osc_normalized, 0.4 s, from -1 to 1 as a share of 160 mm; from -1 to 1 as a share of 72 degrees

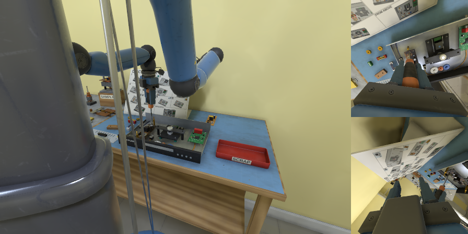R 516 -402 242, 59 54 -60, -75 8 -66, 50. L 439 -215 161, 0 0 -100, -90 -44 0, 30. Base. Camera -338 -132 436, 87 -24 -43, -26 -96 1

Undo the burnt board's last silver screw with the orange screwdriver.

[0.000, 0.000, 0.000, 0.000, 0.000, 0.000, -0.07, 0.003, -0.002, 0.037, 0.002, 0.003, -0.402, 1.00, 0.000, 0.000, 0.000]
